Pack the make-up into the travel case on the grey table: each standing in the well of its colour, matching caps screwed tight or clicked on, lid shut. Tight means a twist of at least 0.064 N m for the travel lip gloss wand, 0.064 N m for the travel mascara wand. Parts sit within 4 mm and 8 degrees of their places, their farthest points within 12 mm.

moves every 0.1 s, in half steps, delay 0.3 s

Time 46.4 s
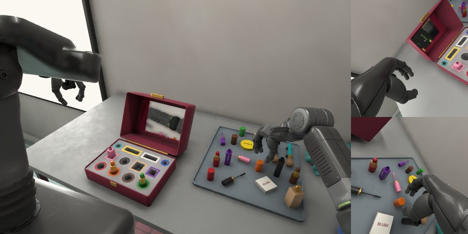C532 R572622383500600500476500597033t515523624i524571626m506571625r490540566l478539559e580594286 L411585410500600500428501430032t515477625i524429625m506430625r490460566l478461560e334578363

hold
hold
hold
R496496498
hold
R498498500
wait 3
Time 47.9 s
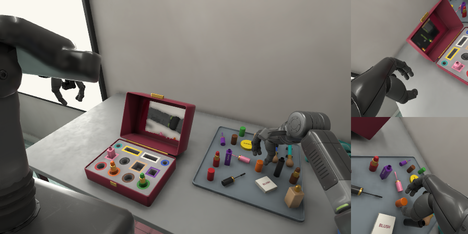C532 R572625383500600500476500597033t515523624i524571626m506571625r490540566l478539559e580595285 L411585410500600500428501430032t515477625i524429625m506430625r490460566l478461560e334578363

R498508498
hold
hold
hold
R500498498t500505500i500494500m500496500
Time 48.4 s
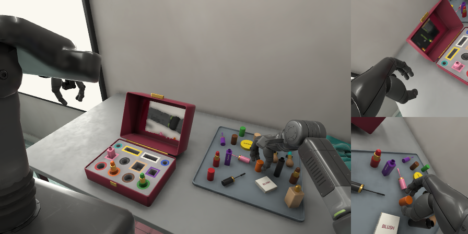C532 R572631383500600500476500597033t515523624i524571626m506571625r490540566l478539559e580597284 L411585410500600500428500430032t515477625i524429625m506430625r490460566l478461560e334578363

R500500498
Rt500505500i500493500m500496500
Rt500504500i500493499m500496500
Rt500504500i500494499m500496500
Rt500504500i500494500m500496500
Rt500499500i499500500m500496500
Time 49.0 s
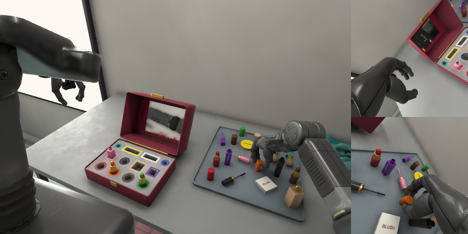C532 R572631383500600500476500597023t515528624i524564626m506567625r490540566l478539559e580597284 L411585410500600500428500430032t515477625i524429625m506430625r490460566l478461560e334578363

Rm500495501
Rt500504499i499497499m500500499
Rt501510498i500494499m500500499r500500499
Rt500511498r500500497l501500497
R498490500t501510498i499494499m500497499
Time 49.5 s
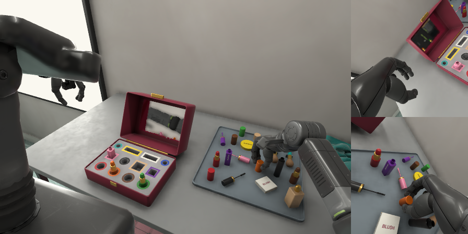C532 R572631383500600500476500597019t515527625i524561625m506561626r490540566l478539559e580597284 L411585410500600500428500430032t515477625i524429625m506430625r490460566l478461560e334578363

R498474500i498494498r500500497
R496452498r500500497l501500498
R494434496m500496499l500500498
R472432495t502509497r500500497l500500498
R438446493t502510497m499495498r500500497l500500498
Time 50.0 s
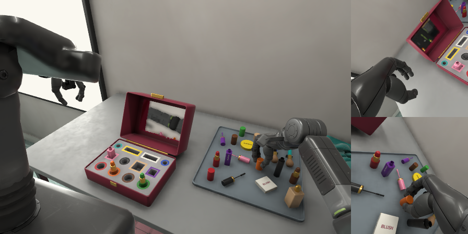C532 R572628384500600500476500597016t515531625i524559626m507563625r490540562l479540556e580597285 L411585410500600500428500430032t515477625i524429625m506430625r490460566l478461560e334578363

R409462491500498500500l500501498e500486506
R395476487i499494498r500501498l500501498
R391484486500498500500t501511497i499493498m500495498
R387488488t501512497r500501499l500501499
R389488488500496500500r500501499l500501499
